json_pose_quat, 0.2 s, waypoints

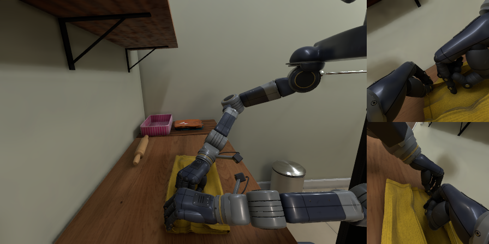R 546 94 13, 24 35 -91, 53 74 42, 0, tips 21 44 80, 17 49 125, 6 44 74, -10 40 67, -23 39 59. L 589 148 30, 58 -24 -78, -78 9 -62, 0, tips 15 -40 125, 21 -52 126, 6 -51 126, -12 -47 122, -28 -49 109. Base. Camera 521 521 394, 7 -96 -27, -100 -6 -5
{"right": {"position": [0.546, 0.094, 0.013], "rotation": [0.065, 0.298, 0.930, 0.207], "gripper": 0.000, "thumb": [0.021, 0.044, 0.080], "index": [0.017, 0.049, 0.125], "middle": [0.006, 0.044, 0.074], "ring": [-0.010, 0.040, 0.067], "little": [-0.023, 0.039, 0.059]}, "left": {"position": [0.589, 0.148, 0.030], "rotation": [0.155, -0.608, 0.720, -0.297], "gripper": 0.000, "thumb": [0.015, -0.040, 0.125], "index": [0.021, -0.052, 0.126], "middle": [0.006, -0.051, 0.126], "ring": [-0.012, -0.047, 0.122], "little": [-0.028, -0.049, 0.109]}, "base": [0.000, 0.000, 0.000]}

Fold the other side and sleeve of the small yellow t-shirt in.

{"right": {"position": [0.546, 0.094, 0.012], "thumb": [0.021, 0.044, 0.081], "middle": [0.007, 0.043, 0.075], "ring": [-0.010, 0.039, 0.067]}, "left": {"position": [0.582, 0.149, 0.030], "rotation": [0.156, -0.618, 0.718, -0.281], "thumb": [0.021, -0.082, 0.100], "index": [0.019, -0.029, 0.115], "middle": [0.005, -0.037, 0.119]}}
